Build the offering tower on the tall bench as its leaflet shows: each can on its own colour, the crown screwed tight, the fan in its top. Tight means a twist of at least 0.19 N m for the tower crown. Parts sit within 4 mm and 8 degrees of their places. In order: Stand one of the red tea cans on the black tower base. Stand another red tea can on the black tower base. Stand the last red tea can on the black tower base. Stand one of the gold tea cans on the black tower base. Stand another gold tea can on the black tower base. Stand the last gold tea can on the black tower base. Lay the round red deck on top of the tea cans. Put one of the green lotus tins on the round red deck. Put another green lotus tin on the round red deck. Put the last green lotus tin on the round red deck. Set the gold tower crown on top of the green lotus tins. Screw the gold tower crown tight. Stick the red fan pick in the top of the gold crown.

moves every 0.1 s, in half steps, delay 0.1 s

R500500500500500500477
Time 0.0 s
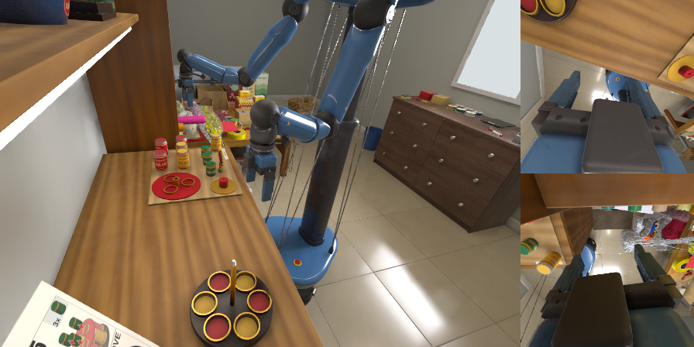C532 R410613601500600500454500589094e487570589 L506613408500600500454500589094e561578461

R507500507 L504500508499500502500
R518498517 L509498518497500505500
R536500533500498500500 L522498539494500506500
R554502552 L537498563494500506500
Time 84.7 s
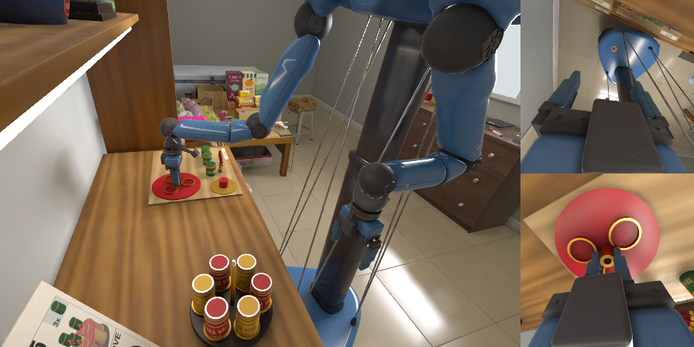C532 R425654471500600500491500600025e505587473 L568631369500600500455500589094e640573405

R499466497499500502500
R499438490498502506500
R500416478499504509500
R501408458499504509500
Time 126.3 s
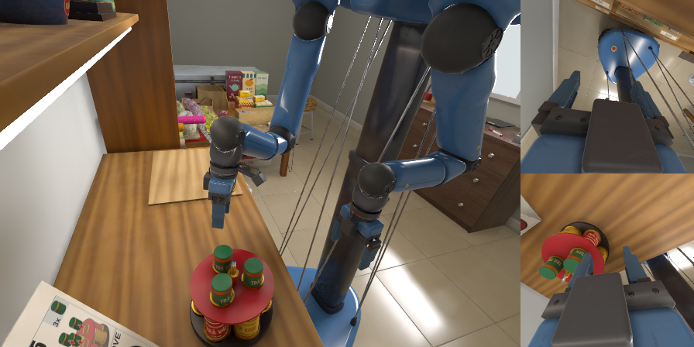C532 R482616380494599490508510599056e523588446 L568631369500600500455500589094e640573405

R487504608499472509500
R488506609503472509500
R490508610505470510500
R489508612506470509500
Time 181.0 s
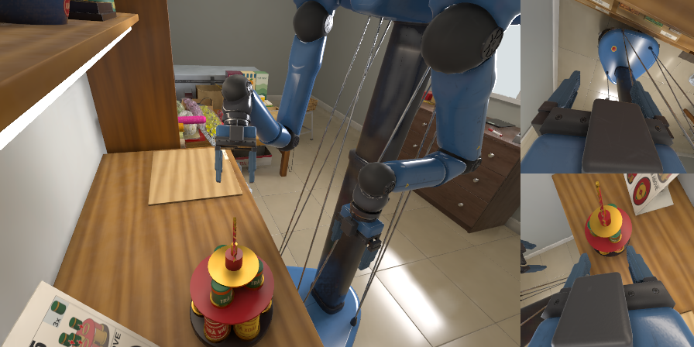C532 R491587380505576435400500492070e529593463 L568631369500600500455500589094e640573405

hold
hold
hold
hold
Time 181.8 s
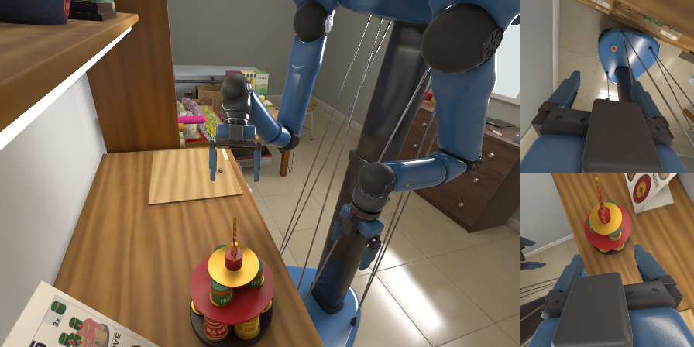C532 R490587381505577436400500491094e529593464 L568631369500600500455500589094e640573405

hold
hold
hold
hold
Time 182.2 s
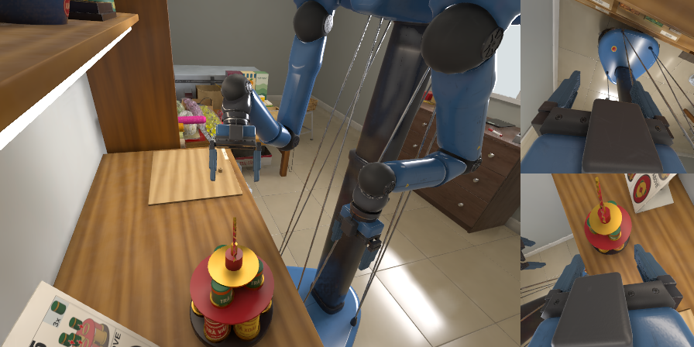C532 R490587381505577436400500491094e529593464 L568631369500600500455500589094e640573405

done
